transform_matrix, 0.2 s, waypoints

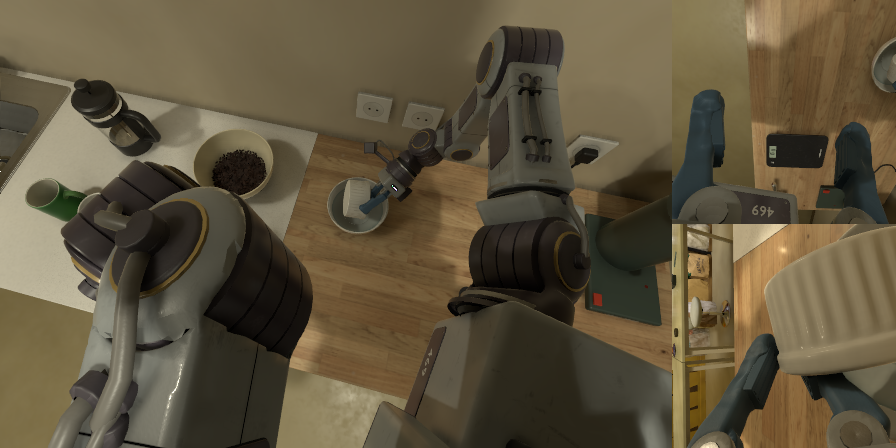R 259 -348 127, 39 76 -51, 36 -64 -68, 4. L 306 -60 438, 0 0 -100, 0 -100 0, 72. Base. Camera 185 -50 788, 16 -32 -93, -90 -44 0
right matrix: 0.846 0.360 0.394 0.259 -0.082 -0.642 0.762 -0.348 0.527 -0.677 -0.514 0.127; gripper: 0.004
left matrix: 1.000 0.000 -0.001 0.306 0.000 -1.000 0.000 -0.060 -0.001 0.000 -1.000 0.438; gripper: 0.072
base: 0.000 0.000 0.000

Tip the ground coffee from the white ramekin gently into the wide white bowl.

right matrix: 0.786 0.430 0.444 0.254 -0.106 -0.614 0.782 -0.350 0.609 -0.662 -0.436 0.126; gripper: 0.000
left matrix: 1.000 0.000 0.000 0.306 0.000 -1.000 0.000 -0.060 0.000 0.000 -1.000 0.438
